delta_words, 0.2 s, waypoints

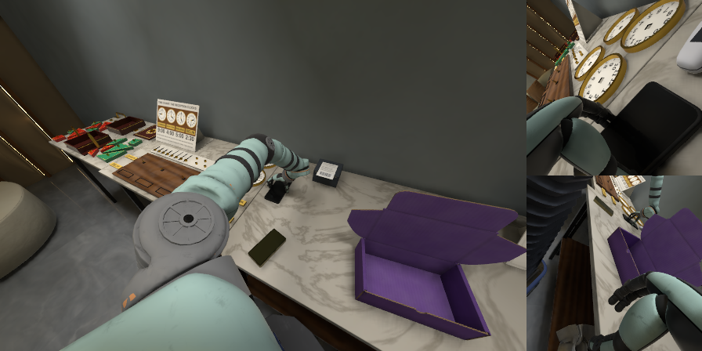R 478 491 -182, 0 100 0, -36 -1 93, 44, tips 13 11 105, 18 68 105, 4 68 105. L 39 622 619, -2 100 1, 87 2 -49, 77, tips 12 7 104, 18 -82 105, 4 -83 105. Base. Head 55 38. Camera 633, -4 65 76, 100 6 0

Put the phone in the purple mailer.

R right 0 open 1t500500500i500500500m500500500 L down 1 tipaway 0 close 18t502459499i499525500m500513500 B500500500
